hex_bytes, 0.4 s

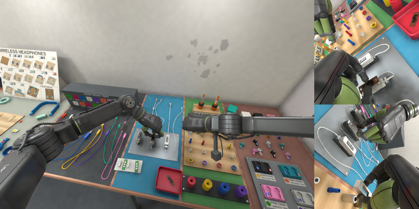R 153 497 379, 16 87 48, -95 -1 32, 6, tips 16 31 124, 16 60 125, 7 45 62, -10 43 56, -22 41 50. L -16 549 375, 4 100 0, -98 4 18, 2, tips 18 -33 107, 19 -56 108, 6 -44 65, -10 -42 58, -21 -41 52. Base. Camera 586, 0 67 74, 100 0 0

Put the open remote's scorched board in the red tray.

8028037FD800800800FFF800800800800800800800800800800800800800800800AC06367F47F97EC5ACFFF800800800800800800800800800800800800800800800800800800
